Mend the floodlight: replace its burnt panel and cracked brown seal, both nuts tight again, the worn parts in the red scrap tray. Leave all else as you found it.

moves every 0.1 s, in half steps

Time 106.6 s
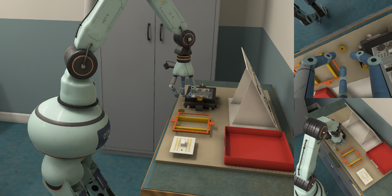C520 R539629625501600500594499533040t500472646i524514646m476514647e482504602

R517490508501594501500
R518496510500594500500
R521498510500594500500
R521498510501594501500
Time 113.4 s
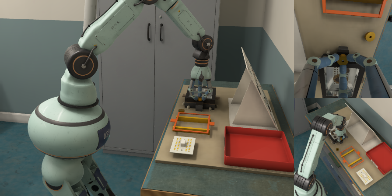C520 R560637634500600500415500552021t500481646i515510646m485509646e498518609

R499498499499392499500
R499498499499398499500t500515493i482488489m521488488
R499498499500436500500t500505498i493496497m507496497
Rt500499500i501501500m499501500
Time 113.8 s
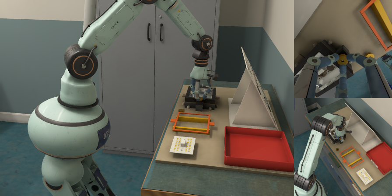C520 R559637634500600500401500487022t500480646i516510646m484509647e498518609

Rt500497500i502502500m497502500
Rt500496500i504502500m496503500
Rt500495500i506503500m494504500
Ri505502500
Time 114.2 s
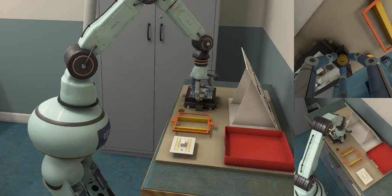C520 R559637634500600500401500485032t500475646i520512646m480512647e498517609

Rt500499500
R500500500500506500500m499500499
R500500500500544500500
R500500500500588500500
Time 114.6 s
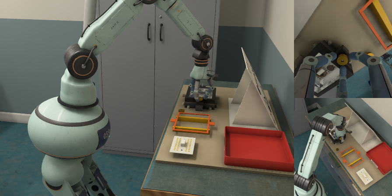C520 R559637634500600500400500499037t500474646i523513646m477513646e498517609

R500500500500606500500t500499500
R500500500500610500500
R500500500500610500500
R500500500500608500500
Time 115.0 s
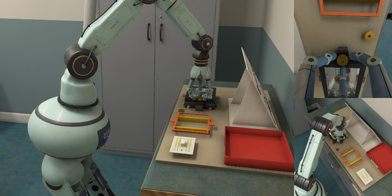C520 R559637634500600500430501571037t500473646i523513646m477513646e498517609

R500502500501610501500
R500502500501608501500
R500500500500608500500
R500500500500610500500
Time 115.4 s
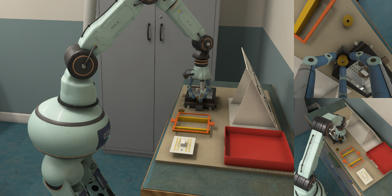C520 R559637634500600500505500600037t500473646i523513646m477513646e498518609

R500500500501610499500
R500500500501610499500
R500500500500608500500
R500500500501610501500
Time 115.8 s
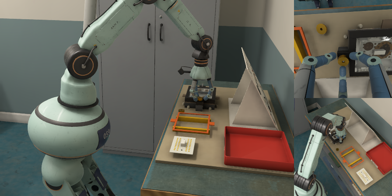C520 R559637634500600499577500564037t500473646i523513646m477513646e498518609

R500500500501608501500
R500500500500610500500
R500500500500608500500
R500500500501612499500
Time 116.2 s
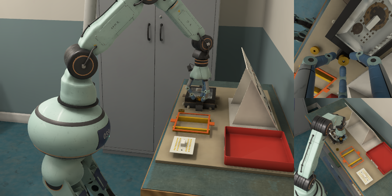C520 R559637634500600499599500487037t500473646i523513646m477513646e498518609

R500500500501610499500
R500500500500608500500
R500500500500608500500
R500500500501608499500
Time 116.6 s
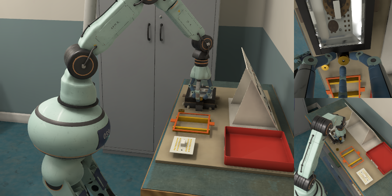C520 R559637634500600499558499419037t500473646i523513646m477513646e498518609

R500500500501608499500
R500500500501608501500
R500500500501610501500
R500500500500608500500t500504500i497498500m503499500
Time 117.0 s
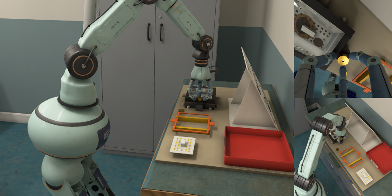C520 R559637634500600500479500402037t500473646i523513646m477513646e498518609

R500500500500608500500
R500500500500602500500t500504500i497498500
R500500500500564500500t500504500i496498500m503498500
R500500500500524500500t500504500
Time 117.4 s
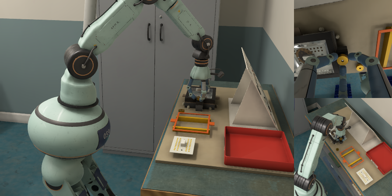C520 R559637634500600500423500436029t500478646i519511646m480512646e498518609

Rt500499500i496498500m503498500
Ri496498500m503498500
Ri501500500m503498501
Rm503498501
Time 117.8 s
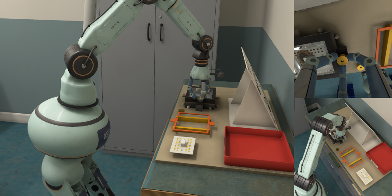C520 R559637634500600500421500438026t500477646i518510647m483509647e498518609

R500500500500474500500t500504499i494497498m504498498
R500500500500430500500t500511496i485492493m512493493
R500500500500400500500t500510496m511494493
R501500501500394500500t500511495i485490492m514494492
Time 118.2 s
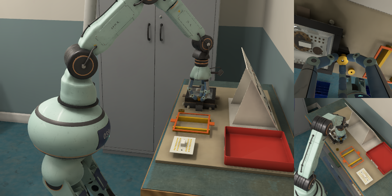C520 R559637634500600500465500406023t500479646i516510646m484508646e498518609

R501500501499392499500t500513494i483488490m516493491
R499500501499390499500t500514493i481487488m519491489
R499500501500388500500t500516493i478485486m521489487
R499500501500390500500t500517491i476484483m523488485
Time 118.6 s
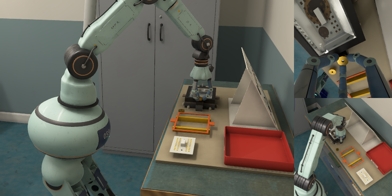C520 R560637634501600500545499411021t500480645i516510646m484509646e498518609

R499498501499390501500t500518491i475483482m524487484
R499498501499392501500
R497500500500392500500
R497498500500390500500
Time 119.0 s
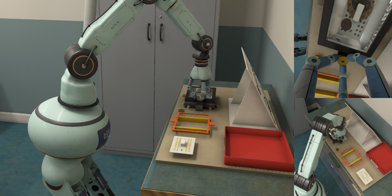C520 R560637634501600500596499471021t500481645i516510646m485509646e498518609

R497498500499390501500
R497498500499390501500
R497498500499390501500
R497498500499390501500
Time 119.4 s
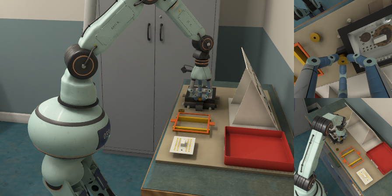C520 R560637634500600500586500551021t500481645i515510646m484509646e498518609

R497498500500392500500
R496498499500390500500
R496498499497390500500
R496498499497390500500
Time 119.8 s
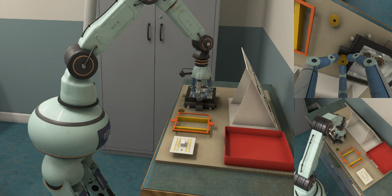C520 R560637634500600500521500598021t500481645i515510646m484509646e498518609

R496498499500390500500
R497498497500390500500m525488484
R497498497497390500500
R499498499497392500500
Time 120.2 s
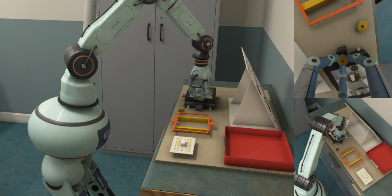C520 R560637634500600500443501582021t500480645i515510646m484509646e498518609

R499498499499390501500
R499498499500388500500
R499498499500392500500
R499498499500392500500
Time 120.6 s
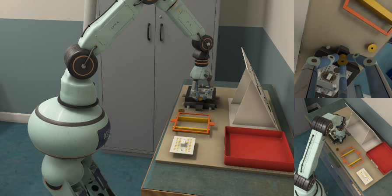C520 R559637634500600500401500514021t500480645i515510646m484509646e498518609

R499500499500414500500t500509496i486491493m513494494
R499498499499458499500t500501500i499500500m500500501
Rt500498500i502501500m498501500
R500500500500500500500t500497500i503502500m497502500
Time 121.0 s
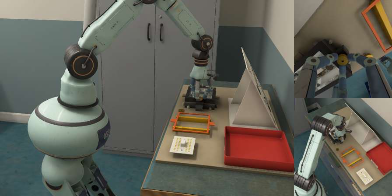C520 R559637634500600499401500485026t500478646i517511646m482509646e498517609

Rt500497499i503501499m498502499
Ri502501500
Rt500499500i503502500m497502500
Rt500499501i503502501m497502501
R500500500500524500500t500499501i503501501m497502501
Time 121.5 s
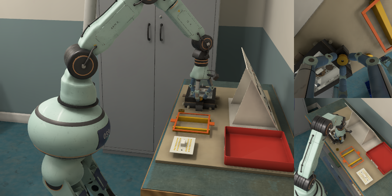C520 R559637634500600500401500485033t500475646i520513646m479512646e498518609

R500500500500568500500t500499501
R500500500500598500500
R500500500501608499500i501500500
R500500500501610499500
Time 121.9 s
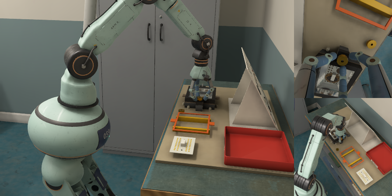C520 R559637634500600500412501547036t500474647i522513647m478513647e498517609

R500500500501610501500
R500500500501610501500
R500500500500608500500
R500500500500610500500
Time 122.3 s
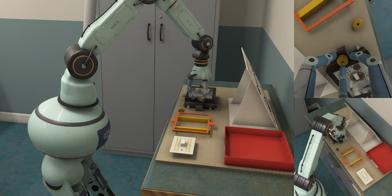C520 R559637634500600500474500597036t500474647i523513647m478513647e498517609

R500500500500610500500
R501500499501610501500
R500500500503610500500
R500502500501610499500
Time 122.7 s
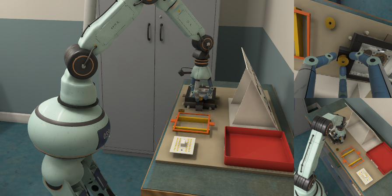C520 R559637634500600500554500584036t500474647i523513647m478513647e498517609

R500500500500610500500
R500500500501608501500
R500500500500610500500
R500500500500608500500
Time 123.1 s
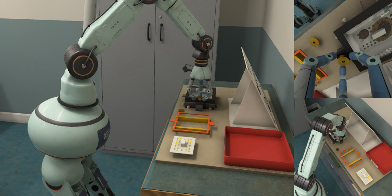C520 R559637634500600500598500518036t500474647i523513647m478513647e498518609

R500500500500610500500
R500500500501610499500
R500500500501610499500
R500500500501608501500
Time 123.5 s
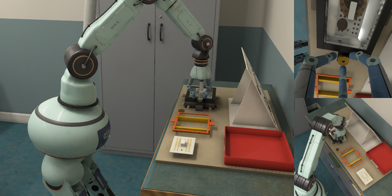C520 R559637634501600500580499440036t500474647i523513647m478513647e498517609

R500500500501610501500
R500500500500612500500
R500500500500608500500
R500500500501608499500
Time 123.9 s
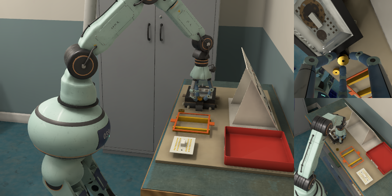C520 R559637634500600500511500401036t500474647i523513647m478513647e498518609

R500500500501610499500
R500500500500610500500t500505500i495497500m505498500
R500500500500610500500
R500500500500586500500t500505500i495497500m505497500
